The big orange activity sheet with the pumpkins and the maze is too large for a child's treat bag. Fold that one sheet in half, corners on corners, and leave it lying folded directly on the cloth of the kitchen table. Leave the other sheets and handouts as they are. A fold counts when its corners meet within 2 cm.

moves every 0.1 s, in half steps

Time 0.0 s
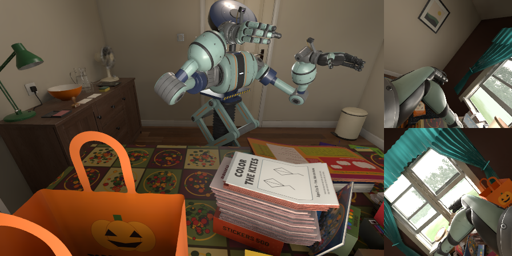C527 R565505404582518445447488416096t515488623i521606624m504606625r487607622e480546419 L668537458490527404401509513096t515512623i521394624m504394625r487393622e672596544

R497500503 L497498503
R497498503m500498500
Ri498500500m500481499r500489501
Ri496500500m500456485r500458494 L499498501
Ri495500500m502444462r502436467
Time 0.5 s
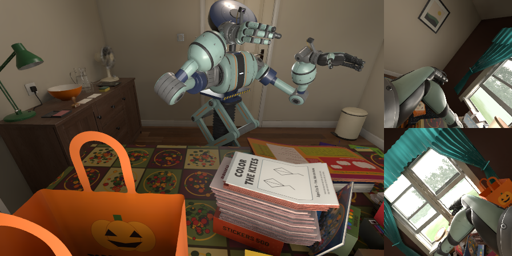C527 R565505404582518445447488416092t515488623i519606624m504585623r487591622e480546419 L668537458490527404401509513096t515512623i521394624m504394625r487393622e672596544

Rm502458456r503448447
Ri498500500m502482468r502477457
Rr501496478
Rm500499494r500499493
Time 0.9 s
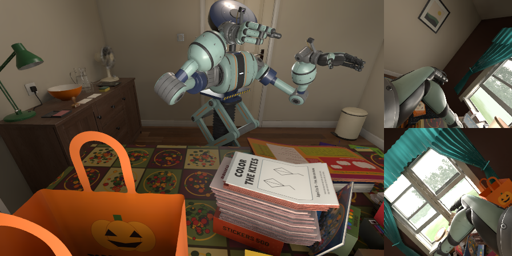C527 R565505404582518445447488416072t515488623i516605624m506544579r490540571e480546419 L668537458490527404401509513096t515512623i521394624m504394625r487393622e672596544

Rm500500496r500500495
R499500501499498501500
R499504501497498503500m500500498r500501498
R496510502495494509500t500503501i500497501
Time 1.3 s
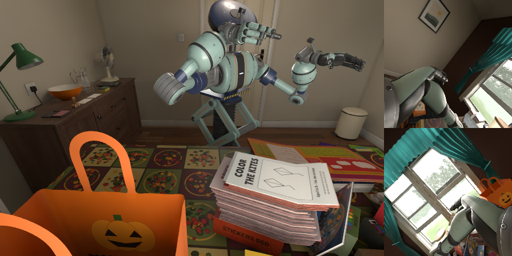C527 R565505403582518446447487416072t515488623i516605624m506544575r490540567e479547420 L668537458490527404401509513096t515512623i521394624m504394625r487393622e672596544

R494518500492490514500t500507502i500493502m500500497r500500497
R494524497489488520500t500501500i500499500m501500500r500500499
R494530494488484524500t500501500i499500500m500500501r500500501
R494534494486482526500
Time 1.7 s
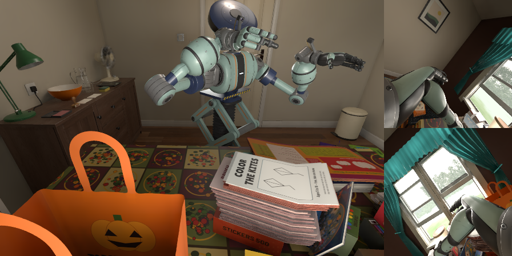C527 R565510403583525451456475414066t515492624i516601625m506544573r490540565e467549426 L668537458490527404401509513096t515512623i521394624m504394625r487393622e672596544

R493534496486482526500t500501501i500498501r500500501
R493534496486482526500i500498501
R494534494486482526500t500502500i500499500
R494534494485482527500t500502500
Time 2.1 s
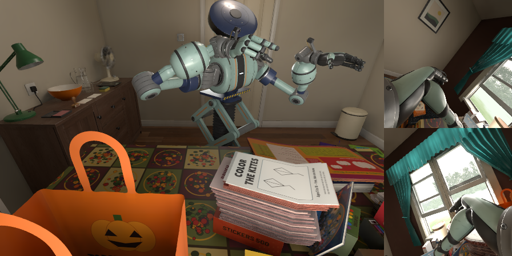C527 R564520401583539460477457413065t515492624i515600626m506544575r490540566e453547438 L668537458490527404401509513096t515512623i521394624m504394625r487393622e672596544

R494534494484482526500t500506501i500496501m500500499r500500499
R494536494485482527500t500502500i500502499
R496534496486482526500t500503500i500503499
R497534494486482526500t500508501i500497500m500500499r500500499
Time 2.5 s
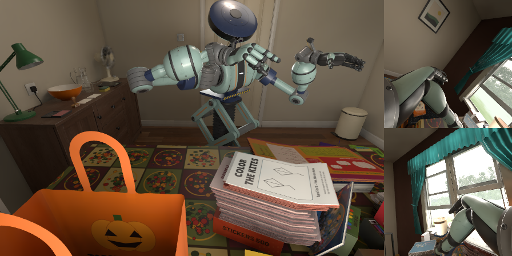C527 R563529400579551466499445417058t515496625i515595627m506544574r490540566e445544448 L668537458490527404401509513096t515512623i521394624m504394625r487393622e672596544

R496534493486482526500t499500500i500505499m500500501r500500501
R494536494486482526500t500499500i500503499m500500501r500500501
R496536496485482527500t500498499i500505498
R497534494485482527500i500502499
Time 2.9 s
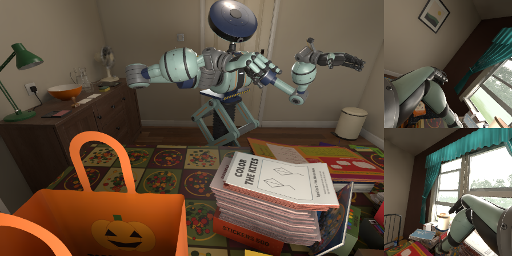C527 R563538398571563470523438425056t515498625i515594627m506544574r490540566e442541453 L668537458490527404401509513096t515512623i521394624m504394625r487393622e672596544

R497534494484482526500t500502500
R494536494484482526500t500502500i500504498
R496536496486482526500t500503500i500506498e515508473
R496536496486482526500t500511501i500497501m500500498r500500498e519508468
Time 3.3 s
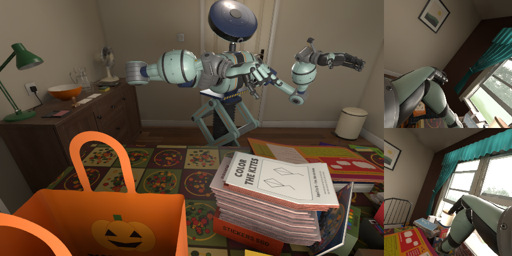C527 R562546396562573471545437436053t515500625i515593627m506544574r490540566e442539455 L668537458490527404401509513096t515512623i521394624m504394625r487393622e672596544

R498536496485482527500t500501500i500507498m501500500r501500500
R498536496485482527500t500501500i500504498m501500500r500500501
R497536497485482527500i500501498m500500501r500500501
R496538496485482527500t500500499i500497499
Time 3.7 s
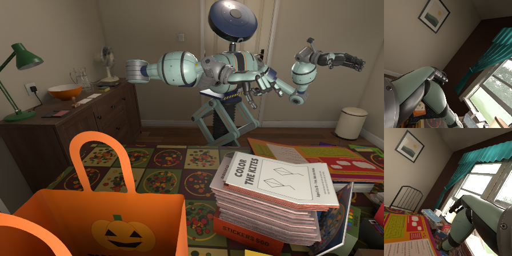C527 R562555395550581470565442451052t515504625i515596626m507544574r490540566e443537453 L668537458490527404401509513096t515512623i521394624m504394625r487393622e672596544

R496538496485482527500t500501500i500496500
R497538497485482527500t500502500i500495500
R497538497484482529500t500505500i500494500
R496538496485482527500t500513500i500487501m500500498r500500498
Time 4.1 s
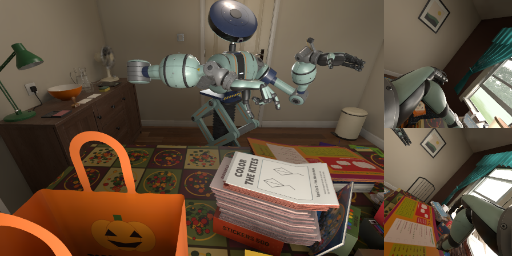C527 R561564394536587466582453467046t515506625i515590625m506544574r490540566e445537450 L668537458490527404401509513096t515512623i521394624m504394625r487393622e672596544

R494538497485484527500t499500500i500499500m500499500r500500499
R496538499485484527500t500499500i500499500m500500501r500500501
R497538497484482526500t500497500m500500501r500500501
R497540497486484523500t500502500i500498500
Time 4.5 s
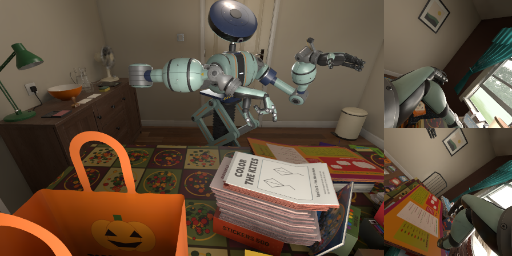C527 R561572392525589461592466481041t515509625i515586626m506543574r490540566e448540445 L668537458490527404401509513096t515512623i521394624m504394625r487393622e672596544

R496544499489488520500t500509500i500492500m500500498r500500498
R496542499492490514500t500500499i500499500m500500499r500501500
R497538500495494509500t500505500i500494500m500500499r500500499
R496532502497498506500t500495500i500503500m500500501r500500501
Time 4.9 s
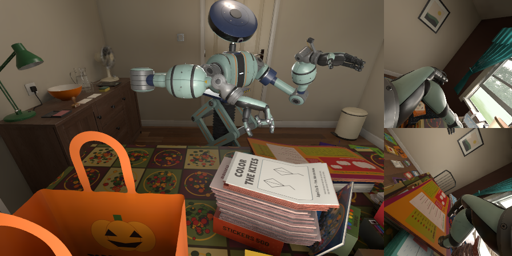C527 R560582391516588456597478492035t515512624i515582626m506544573r490541565e450543442 L668537458490527404401509513096t515512623i521394624m504394625r487393622e672596544

R496522502t500497500
R496510502
R497502503
hold
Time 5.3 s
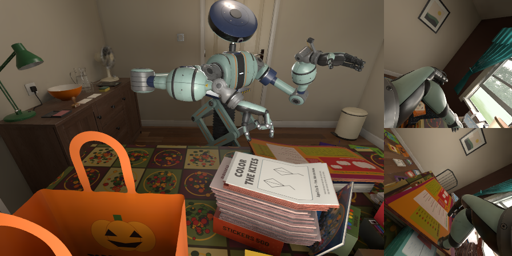C527 R560586391515589456598479492039t515510624i515584626m506543574r490540566e450543442 L668537458490527404401509513096t515512623i521394624m504394625r487393622e672596544

hold
hold
hold
R496498502
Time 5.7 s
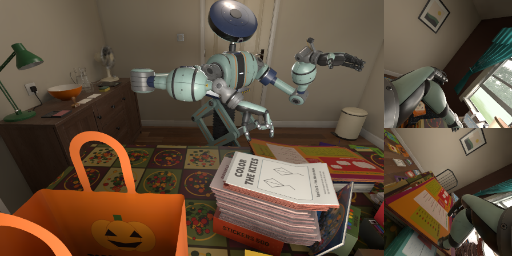C527 R560586391515589456598479492039t515510624i515584626m506544574r490540566e450543442 L668537458490527404401509513096t515512623i521394624m504394625r487393622e672596544

R494498503
R493498504
hold
hold
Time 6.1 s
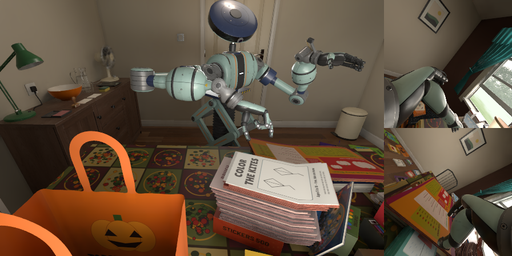C527 R560585392515589456598479492039t515510624i515584626m506544574r490540566e450543443 L668537458490527404401509513096t515512623i521394624m504394625r487393622e672596544

hold
R497504503
R494510506
R492518509
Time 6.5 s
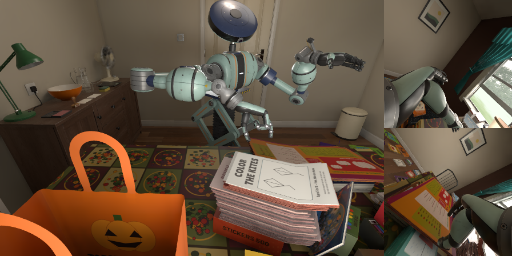C527 R559587392515589456598479492039t515510624i515584626m506544574r490540566e449542443 L668537458490527404401509513096t515512623i521394624m504394625r487393622e672596544

R492524511499500499500
R492530511
R492532511
R492530511
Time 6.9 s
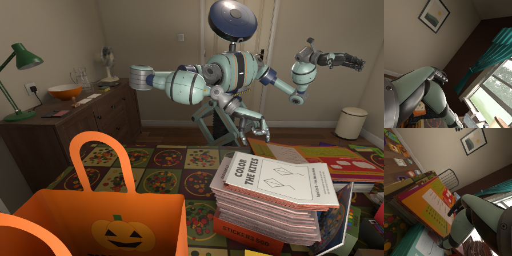C527 R558593394516588456597479492039t515510624i515584626m506544574r490540566e449541444 L668537458490527404401509513096t515512623i521394624m504394625r487393622e672596544

R492526511499500499500
R493520510
R495514509
R496508504
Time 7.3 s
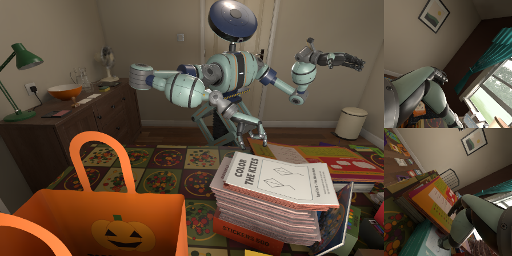C527 R557597395516588455597478492039t515510624i515584626m506544574r490540566e448540445 L668537458490527404401509513096t515512623i521394624m504394625r487393622e672596544

hold
hold
hold
hold
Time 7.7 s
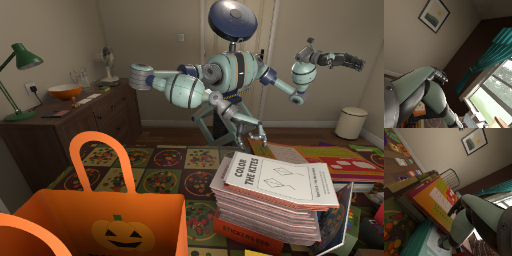C527 R557598396516588455597478492039t515510624i515584626m506544574r490540566e448540445 L668537458490527404401509513096t515512623i521394624m504394625r487393622e672596544

R497502503
R497504503
R496504502
R496504502
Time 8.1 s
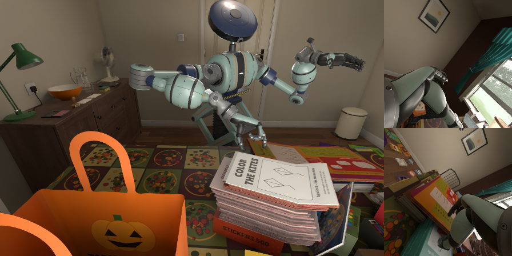C527 R557599395516588455597478493039t515510624i515584626m506544574r490540566e448540445 L668537458490527404401509513096t515512623i521394624m504394625r487393622e672596544

R496504502
R497504503
R497504503
R497504503
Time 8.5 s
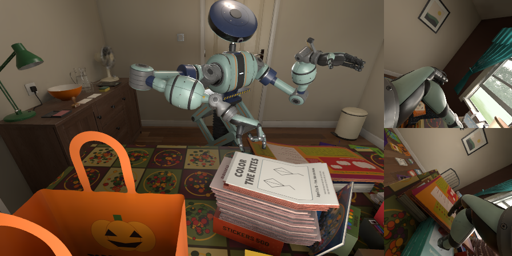C527 R557600395516588455597478493039t515510624i515584626m506544574r490540566e448540444 L668537458490527404401509513096t515512623i521394624m504394625r487393622e672596544

hold
R496504502
R496504502
R497504503
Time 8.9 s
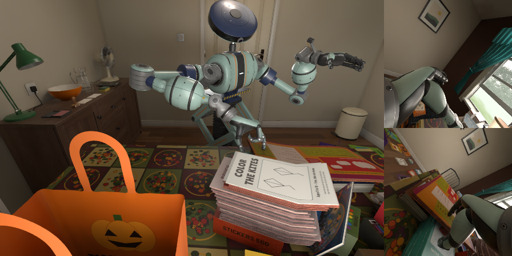C527 R557601395516588455597478493040t515510624i515584626m506544574r490540566e449541444 L668537458490527404401509513096t515512623i521394624m504394625r487393622e672596544

R497504503
R497500503
hold
hold
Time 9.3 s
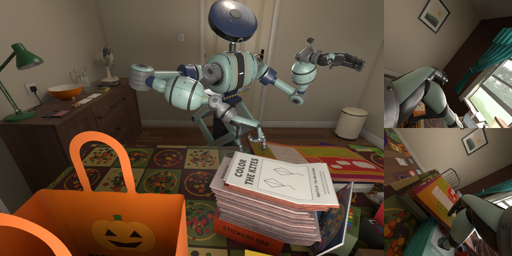C527 R557601395516588455597478493040t515510624i515584626m506544574r490540566e448540444 L668537458490527404401509513096t515512623i521394624m504394625r487393622e672596544

Ri499500499
hold
hold
hold
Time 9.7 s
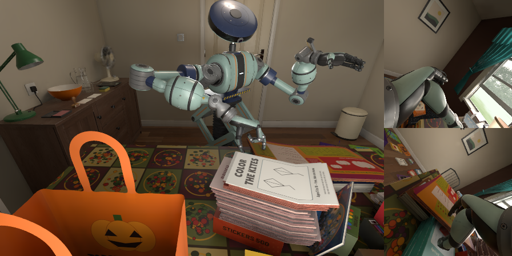C527 R557601395516588455597478493040t515509624i514584625m506544574r490540566e449541444 L668537458490527404401509513096t515512623i521394624m504394625r487393622e672596544

R497498503
R494498503i501500501
R490498504
R486498506
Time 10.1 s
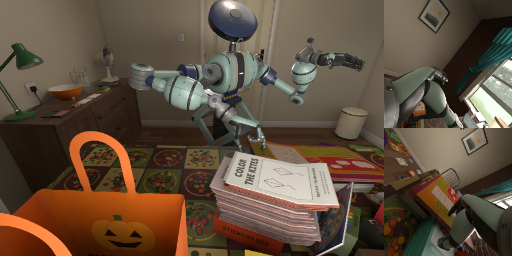C527 R556601395516588455597478493040t515509624i515585625m506544574r490540566e448540445 L668537458490527404401509513096t515512623i521394624m504394625r487393622e672596544

R483498506i500499500
R483498506
R486498503
R489500503i500499500
